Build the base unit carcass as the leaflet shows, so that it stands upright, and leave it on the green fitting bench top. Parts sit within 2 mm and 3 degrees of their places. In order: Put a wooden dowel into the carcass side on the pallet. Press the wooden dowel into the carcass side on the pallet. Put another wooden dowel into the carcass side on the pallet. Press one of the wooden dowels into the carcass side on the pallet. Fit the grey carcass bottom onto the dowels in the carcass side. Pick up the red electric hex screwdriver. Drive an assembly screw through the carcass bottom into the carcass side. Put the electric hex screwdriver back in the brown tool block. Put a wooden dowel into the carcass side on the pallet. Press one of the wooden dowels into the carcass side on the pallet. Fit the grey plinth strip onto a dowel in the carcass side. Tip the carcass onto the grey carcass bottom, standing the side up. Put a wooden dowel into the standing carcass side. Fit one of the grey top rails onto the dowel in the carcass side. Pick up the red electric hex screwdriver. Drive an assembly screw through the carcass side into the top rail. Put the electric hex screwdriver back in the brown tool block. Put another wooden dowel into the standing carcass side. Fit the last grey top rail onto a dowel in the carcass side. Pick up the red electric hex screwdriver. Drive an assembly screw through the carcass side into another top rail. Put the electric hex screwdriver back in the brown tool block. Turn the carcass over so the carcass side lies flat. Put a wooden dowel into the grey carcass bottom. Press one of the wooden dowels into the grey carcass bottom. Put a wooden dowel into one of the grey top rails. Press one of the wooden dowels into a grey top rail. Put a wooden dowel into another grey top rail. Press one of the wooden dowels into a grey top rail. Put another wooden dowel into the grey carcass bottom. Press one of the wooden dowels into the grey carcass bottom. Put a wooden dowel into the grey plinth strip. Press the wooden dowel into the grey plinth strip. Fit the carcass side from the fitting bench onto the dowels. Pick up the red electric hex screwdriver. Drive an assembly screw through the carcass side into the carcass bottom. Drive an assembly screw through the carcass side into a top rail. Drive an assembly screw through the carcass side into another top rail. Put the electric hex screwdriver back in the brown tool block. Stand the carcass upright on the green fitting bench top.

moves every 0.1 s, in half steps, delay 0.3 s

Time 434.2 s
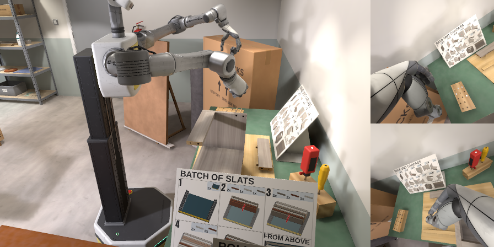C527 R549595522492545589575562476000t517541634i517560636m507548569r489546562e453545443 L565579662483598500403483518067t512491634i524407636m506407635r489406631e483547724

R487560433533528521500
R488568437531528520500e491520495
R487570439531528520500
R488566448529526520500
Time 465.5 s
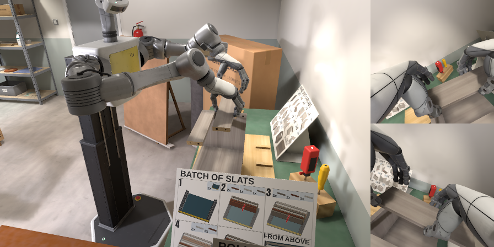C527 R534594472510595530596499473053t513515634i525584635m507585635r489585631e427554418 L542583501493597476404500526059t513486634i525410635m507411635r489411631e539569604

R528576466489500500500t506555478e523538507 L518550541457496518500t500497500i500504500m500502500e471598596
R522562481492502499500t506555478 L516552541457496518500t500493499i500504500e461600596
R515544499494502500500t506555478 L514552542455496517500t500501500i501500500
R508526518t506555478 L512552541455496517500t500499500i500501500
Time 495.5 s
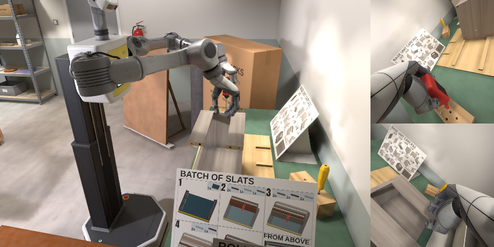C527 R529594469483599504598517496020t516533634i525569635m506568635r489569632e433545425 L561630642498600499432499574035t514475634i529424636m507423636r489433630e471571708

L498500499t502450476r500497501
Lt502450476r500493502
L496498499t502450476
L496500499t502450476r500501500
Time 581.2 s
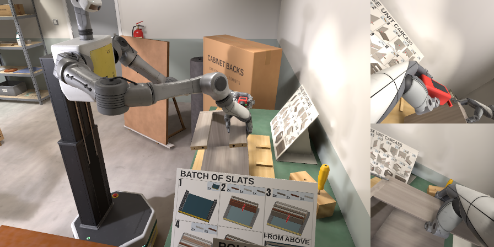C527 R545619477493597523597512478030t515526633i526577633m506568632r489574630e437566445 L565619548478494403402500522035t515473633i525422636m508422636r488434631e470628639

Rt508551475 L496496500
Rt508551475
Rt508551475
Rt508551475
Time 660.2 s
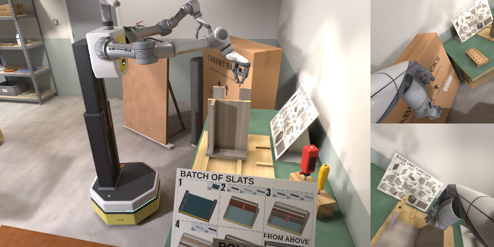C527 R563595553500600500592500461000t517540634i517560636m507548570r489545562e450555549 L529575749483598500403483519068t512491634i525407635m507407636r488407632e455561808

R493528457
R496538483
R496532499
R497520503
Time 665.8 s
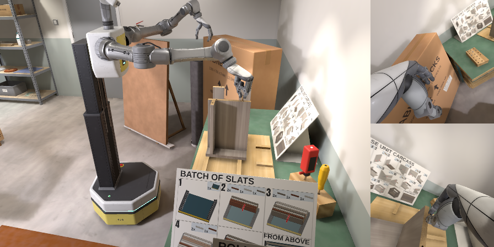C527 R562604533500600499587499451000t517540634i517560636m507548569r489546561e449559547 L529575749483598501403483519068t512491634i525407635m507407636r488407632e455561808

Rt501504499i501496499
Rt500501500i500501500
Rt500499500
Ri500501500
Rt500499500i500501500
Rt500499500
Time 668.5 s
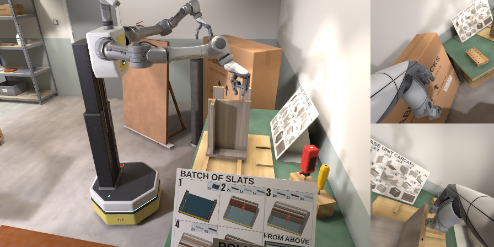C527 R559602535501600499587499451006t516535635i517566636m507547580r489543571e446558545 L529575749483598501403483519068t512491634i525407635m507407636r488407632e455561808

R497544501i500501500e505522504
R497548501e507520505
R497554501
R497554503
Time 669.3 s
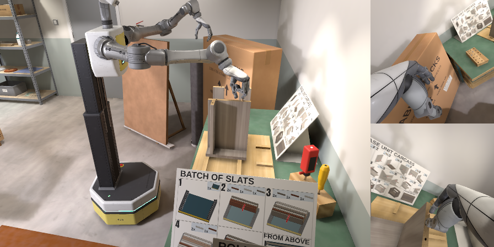C527 R559605535504600498587496451006t516535635i517566634m507547580r489543571e445560544 L529574750483599500403483519068t512491634i525407635m507407636r488407632e456562807

hold
Ri499503503
R495538502
R495518502
R497496501i499504502
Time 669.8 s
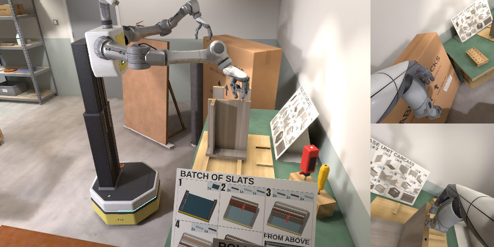C527 R559605535504600498587495451006t516535635i517565634m507547580r489543571e445560544 L529575750483599500403483519068t512491634i525407635m507407636r488407632e456562807

R498470499i500503501
R496454500i500503500
R492452503i500499499
R492466505i500498499
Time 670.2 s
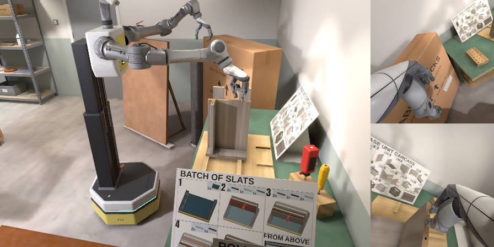C527 R559604535501600499587499451007t516535635i516568637m507547580r489543571e446558545 L530575749482598500403483519068t512491634i525407635m507407636r488407632e455562807

Ri500498499
Ri500499499
hold
hold
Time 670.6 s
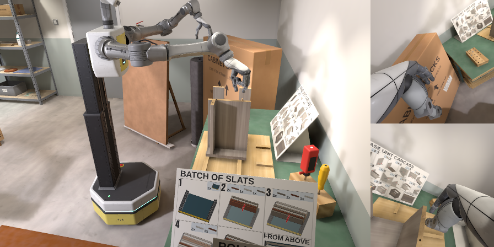C527 R558596535500600499587499452006t516535635i516567636m507547580r489543571e446555545 L529574749483598501403483519068t512491634i525407635m507407636r488407632e455561808

hold
hold
R493496502
hold
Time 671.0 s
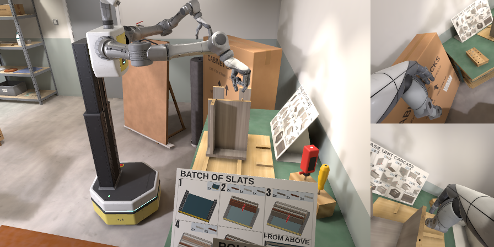C527 R559597535500600499587500452006t516535635i517566635m507547580r489543571e446555545 L530575749482598501403483519068t512491634i525407635m507407636r488407632e455561808

R497498501
hold
hold
B500501501
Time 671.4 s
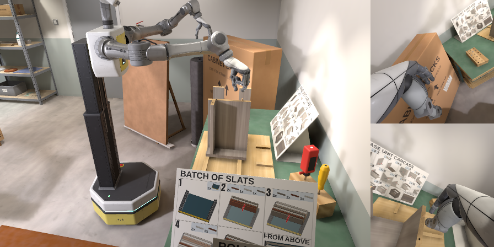C527 R558596535500600499587499451006t516535635i517566635m507547580r489543571e446555545 L529574749483598501403483519068t512491634i525407635m507407636r488407632e455561808

B497505511
B492513528
B488521544
B485525552
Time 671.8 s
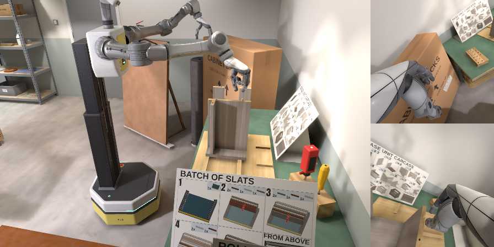C527 R559597536500600499588500452006t516535635i517566635m507547580r489543571e447555547 L529575750482598501403483518068t512491634i525407635m507407636r488407632e453561810

B485526554
B487522546
B492515531
B497506514
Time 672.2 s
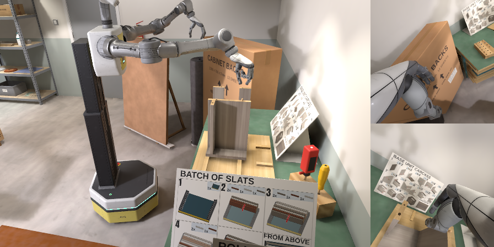C527 R571596574500600499593499464006t516535635i517566635m507547580r489543571e460555570 L512575782483598498402483505068t512491634i525407635m507407636r488407632e426561832

hold
hold
hold
hold
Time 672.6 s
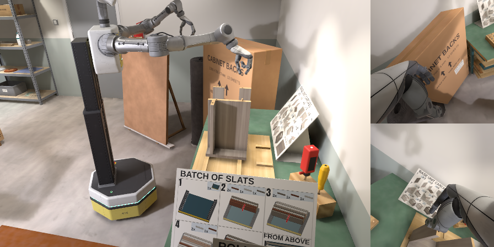C527 R575596596500600499596499472006t516535635i517566635m507547580r489543571e464555580 L500575799483599496401483497068t512491634i525407635m507407636r488407632e416561838

hold
hold
hold
hold
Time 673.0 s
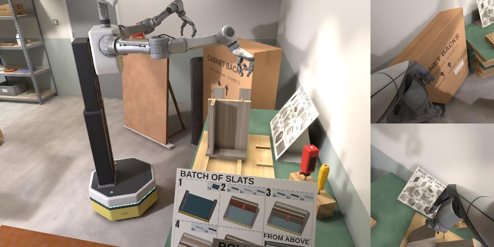C527 R576597595500600499596500472006t516535635i517566635m507547580r489543571e464555580 L501575797483598497402483497068t512491634i525407635m507407636r488407632e416561839

hold
R497518520500496500500
R499540542500492500500
R500560560500488500500
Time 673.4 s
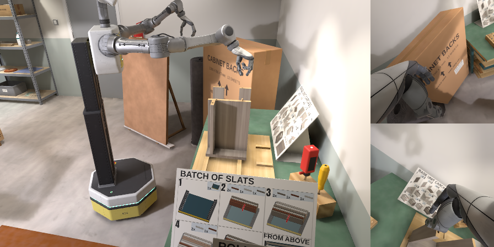C527 R576597595500600499596500472006t516535635i517566635m507547580r489543571e464555580 L501575797483598497402483497068t512491634i525407635m507407636r488407632e416561838

R504572568500486500500
R505580571500486500500
R504580572501486498500
R502580572501486498500e523544535
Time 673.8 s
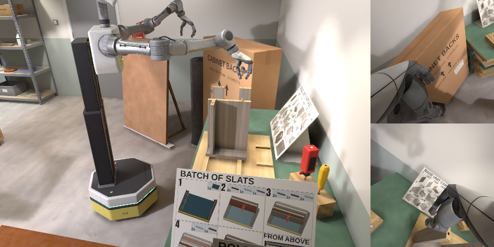C527 R576607604500600499598500478006t516535635i517566635m507547580r489543571e466562583 L501575798483598497402483497068t512491634i525407635m507407636r488407632e416561839

R502576572500486500500e523542541
R502576572502486501500e523546545
R502578572503486499500e522550547
R503580570501486498500e521548551
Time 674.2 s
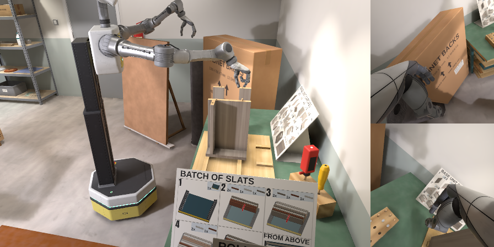C527 R578625620500600499599500489006t516535635i517566635m507547580r489543571e470571589 L501575797483598497402483497068t512491634i525407635m507407636r488407632e416561839

R503578570501486498500
R503576570501486498500
R502578567500486500500
R501570552501490498500
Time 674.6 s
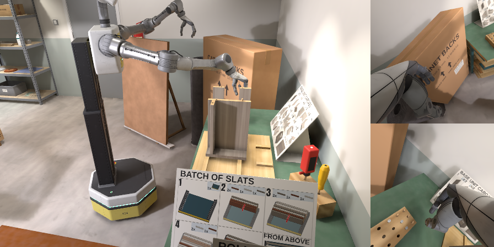C527 R579643636500600500600500500006t516535635i517566635m507547580r489543571e474581598 L501575798483598497402483497068t512491634i525407635m507407636r488407632e416561839

R500560534501492498500
R498550516
R498538506
R497518501
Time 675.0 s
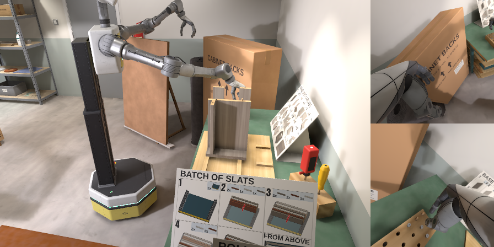C527 R580660649499600500600501509006t516535635i517566635m507547580r489543571e476590610 L501575798483598497402483497068t512491634i525407635m507407636r488407632e416561839

R496504499
hold
hold
R496508499
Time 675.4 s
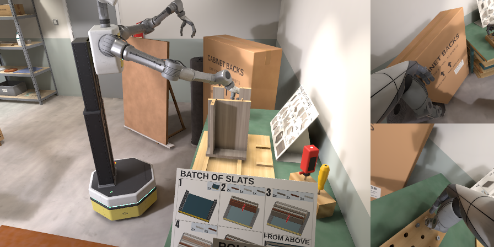C527 R581667651500600500599500510006t516535635i517566635m507547580r489543571e476594612 L501575798483598497402483497068t512491634i525407635m507407636r488407632e416561839

R496518500
R496522500
R496518499
R496508499
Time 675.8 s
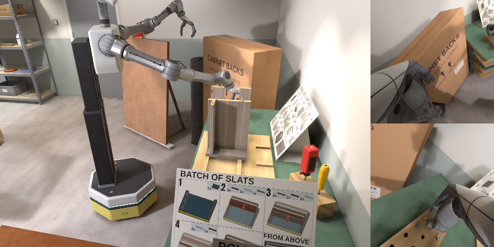C527 R581668651500600500599500510006t516535635i517566635m507547580r489543571e476595614 L501575798483598497402483497068t512491634i525407635m507407636r488407632e416561839

hold
R496498500
hold
Ri500501500
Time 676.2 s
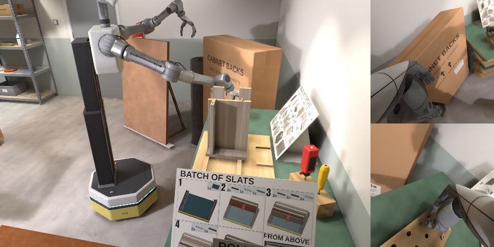C527 R581672651500600500599500510006t516535635i517566635m507547580r489543571e476597615 L501575798483598497402483497068t512491634i525407635m507407636r488407632e416561839

hold
hold
R498500499
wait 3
Rt501505499i500497500
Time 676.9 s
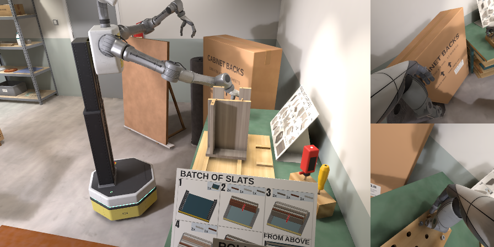C527 R581672651500600500599500510006t516534635i517566635m507547580r489543571e476597616 L501575798483598497402483497068t512491634i525407635m507407636r488407632e416561839

Rt501506500i500496501
Ri500496500
Rt501504500i501494500
Rt501505500i501492499
Rt500500499
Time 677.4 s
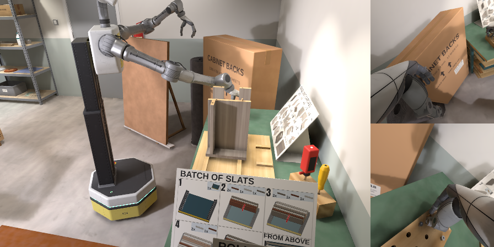C527 R581672651500600500599500510000t517539635i517564636m507547580r489543571e476597616 L501575798483598497402483497068t512491634i525407635m507407636r488407632e416561839

Rt500503499i500496499
Rt501507497i502493497m500500498r500500498
Rt501510497i501493497m500500496r500500497
Rt501509497i501492497r500500497
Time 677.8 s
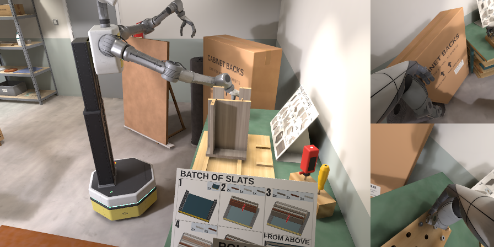C527 R581672651500600500599500510000t517539635i517560636m507547580r489543571e476597615 L501575798483598497402483497068t512491634i525407635m507407636r488407632e416561839

R494500500t501508498m500500497r500500497
Rt501508498m500500497r500500497
Rt501508498m500500497r500500497
R496490499
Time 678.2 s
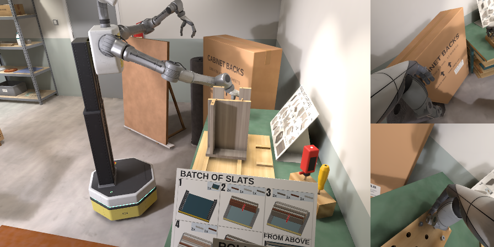C527 R581672651500600500599500510000t517541634i517560636m507547576r490543568e476597615 L501575798483598497402483497068t512491634i525407635m507407636r488407632e416561839

R496474499t501507498m500500497r500501497e505482498
R496456499t500506498i501493498m500500497
R494444493t501504499i501495499m500501498r500501499
R492436477500504500500
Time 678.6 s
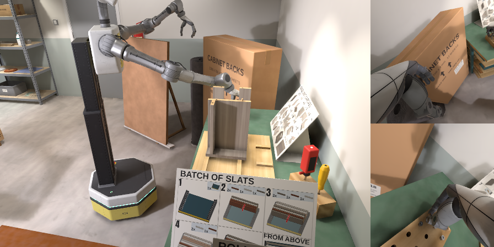C527 R581670651500600500599500510000t517541634i517560636m507547573r490544564e476595614 L501575798483598497402483497068t512491634i525407635m507407636r488407632e416561839

R490430449500512500500t501505499m500500501r500500501
R487428428502518501500r500500502
R486424420502518501500t501506498i501494498
R485424417499518502500t501507498i501493498r499500500e486452452
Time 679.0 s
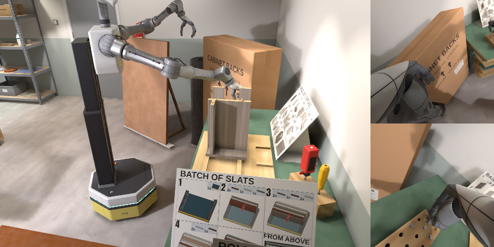C527 R580656646501600500600499506000t517540635i518560636m507548571r489545563e475588605 L501575798483598497402483497068t512491634i525407635m507407636r488407632e416561839

R486422420499520502500i501493497e486450458
R486422420499520502500t501508497i501492497m500500499r500501498
R487422418500518500500m500500498
R486422420500518500500t501508498r500501498
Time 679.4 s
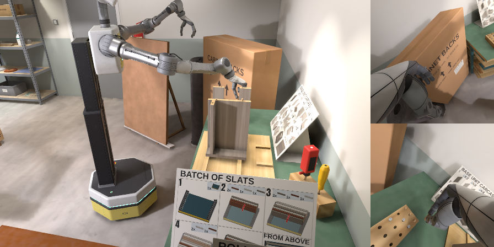C527 R577640628501600500600500491000t517540634i518560636m507547572r489545564e471578591 L501575797483598497402483497068t512491634i525407635m507407636r488407632e416561839

R484422419499520502500t501508498
R484422419501520503500
R486422420500518500500
R488422420500518500500t501507498i501494498e489458485
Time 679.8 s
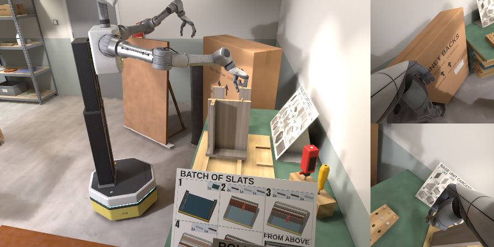C527 R575623610501600500597499477000t517540634i517560636m507548571r489546562e466569582 L501575797483598497402483497068t512491634i525407635m507407636r488407632e416561839

R486422420499520502500t501505499i501496499r500500501
R485424421499520502500m500500501r500499502
R486428426499518502500m500500502
R489452440498514499500r500499502
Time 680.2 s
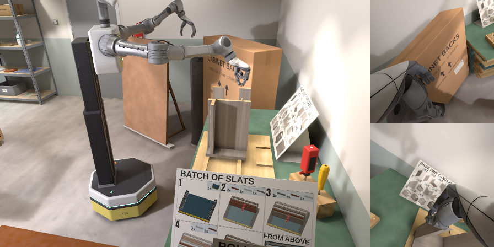C527 R573606592500600501593500463000t517540634i518560636m507548571r489546562e461559577 L501575797483598497402483497068t512491634i525407635m507407636r488407632e416561839

R490496464498508499500
R496522483498504499500
R498528495
R496520500
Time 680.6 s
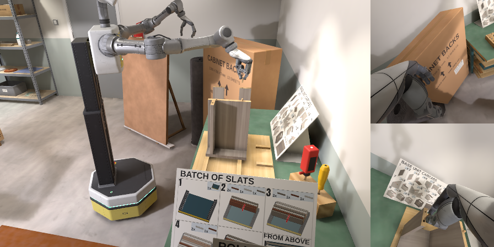C527 R571598579500600500589500454000t517541635i518561636m507548572r489545565e459556574 L501575797483598497402483497068t512491634i525407635m507407636r488407632e416561839

R496506500500500500500
hold
hold
R497498503
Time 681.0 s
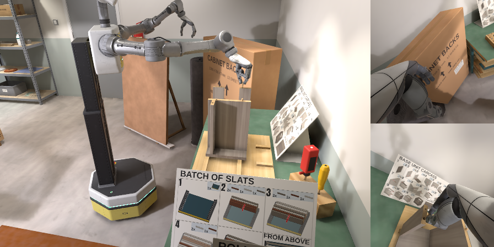C527 R571602578500600500588500453000t517541635i518561636m507548572r489545565e459558574 L501575797483598497402483497068t512491634i525407635m507407636r488407632e416561839

hold
hold
R499498504
hold
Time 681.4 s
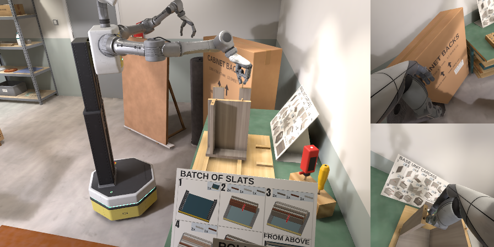C527 R571602578500600500588500453000t517541635i518561636m507548572r489545565e459558574 L501575797483598497402483497068t512491634i525407635m507407636r488407632e416561839

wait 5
R497498501
hold
R497500501
R497502501
R497502501
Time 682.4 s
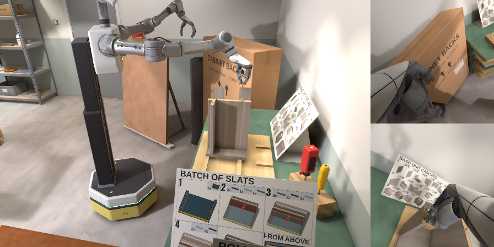C527 R571603578500600500588500453000t517541635i518561636m507548572r489545565e459558574 L501575797483598497402483497068t512491634i525407635m507407636r488407632e416561839

R497502501
hold
R495500502
R495500502
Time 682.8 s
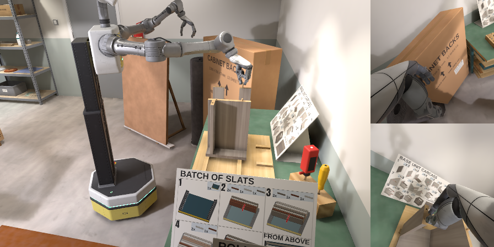C527 R571604578500600500588500453000t517541635i518561636m507548572r489545565e459558575 L501575797483598497402483497068t512491634i525407635m507407636r488407632e416561839

hold
Rt502506498m500500501
R499500502
hold
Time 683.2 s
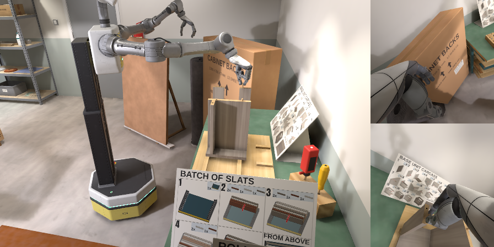C527 R571604578500600500588500453000t517540635i518560636m507548573r489545565e459559574 L501574797483598497402483497068t512491634i525407635m507407636r488407632e416561839

Rt502505499i500497499
Rt501502500i500499500
Rt500499500i500501500
hold
Ri500501500
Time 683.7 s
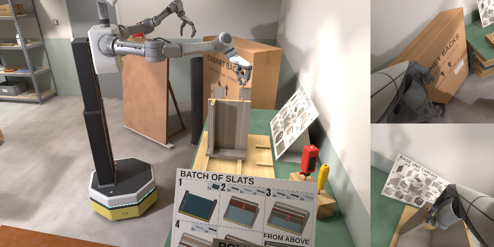C527 R571604578500600500588500453000t517540635i518560636m507548573r489545565e459559574 L501575797483598497402483497068t512491634i525407635m507407636r488407632e416561838

Rt500499500i500502500
R496496500t500498500i500504500
Rt499495500i499506500m500500502r500500502
Rm500499503r500499504
Rt500498500m500499504r500499505
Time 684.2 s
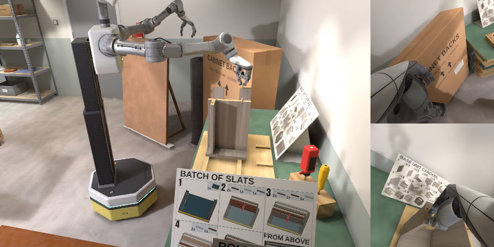C527 R571604578500600500588500453001t516538635i518562636m507548573r489545565e459559574 L501575797483598497402483497068t512491634i525407635m507407636r488407632e416561839

Rt500500499m500499504
Rm500500502r500500502
Rm500501502r500500501
R496490500i500499499
